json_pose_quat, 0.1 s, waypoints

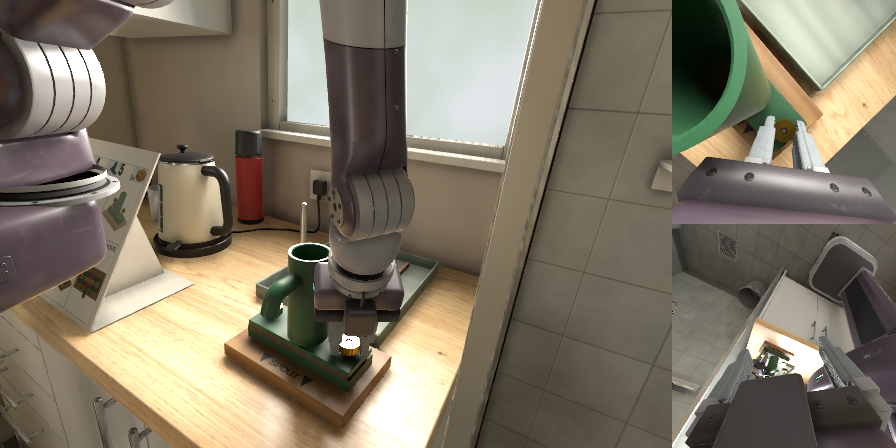R 342 -110 324, 3 43 -90, -80 -53 -28, 94. L 323 385 72, -17 26 -95, 82 58 1, 27. Base. Camera 493 43 375, -47 81 -35, 85 52 6
{"right": {"position": [0.342, -0.110, 0.324], "rotation": [0.205, -0.870, 0.440, 0.087], "gripper": 0.094}, "left": {"position": [0.323, 0.385, 0.072], "rotation": [0.138, -0.453, -0.877, -0.077], "gripper": 0.027}, "base": [0.000, 0.000, 0.000]}

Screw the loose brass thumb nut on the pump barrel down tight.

{"right": {"position": [0.343, -0.112, 0.323], "rotation": [0.206, -0.870, 0.440, 0.087]}, "left": {"position": [0.324, 0.383, 0.073], "rotation": [0.153, -0.156, -0.975, -0.026], "gripper": 0.046}, "base": [0.000, 0.000, -0.001]}
